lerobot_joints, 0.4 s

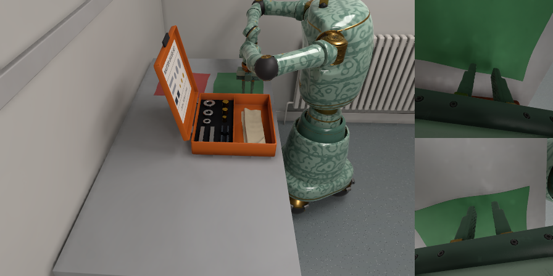R joints 100 33 -97 119 -129 101 -31, 424 -102 38, 1 0 -100, -100 4 -1, 28. L joints 103 36 -102 119 -124 95 -38, 430 126 32, -1 0 -100, -100 5 1, 28. Torso joints 225. Base. Camera 466 1540 861, 9 -78 -62, -99 -10 -2
{"right_j1.pos": 99.6, "right_j2.pos": 32.6, "right_j3.pos": -97.1, "right_j4.pos": 119.3, "right_j5.pos": -128.8, "right_j6.pos": 100.9, "right_j7.pos": -31.5, "right_grip.pos": 25, "left_j1.pos": 103.3, "left_j2.pos": 36.1, "left_j3.pos": -102.3, "left_j4.pos": 119.2, "left_j5.pos": -124.4, "left_j6.pos": 95.1, "left_j7.pos": -38.0, "left_grip.pos": 25, "t1.pos": 225.5, "forward.pos": 0.0, "left.pos": 0.0, "turn_left.pos": 0.0}

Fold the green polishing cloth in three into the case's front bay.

{"right_j1.pos": 97.7, "right_j2.pos": 32.4, "right_j3.pos": -98.1, "right_j4.pos": 118.6, "right_j5.pos": -130.4, "right_j6.pos": 99.5, "right_j7.pos": -30.4, "right_grip.pos": 25, "left_j1.pos": 101.4, "left_j2.pos": 35.9, "left_j3.pos": -103.3, "left_j4.pos": 118.6, "left_j5.pos": -126.1, "left_j6.pos": 93.5, "left_j7.pos": -37.2, "left_grip.pos": 25, "t1.pos": 225.5, "forward.pos": 0.0, "left.pos": 0.0, "turn_left.pos": 0.0}
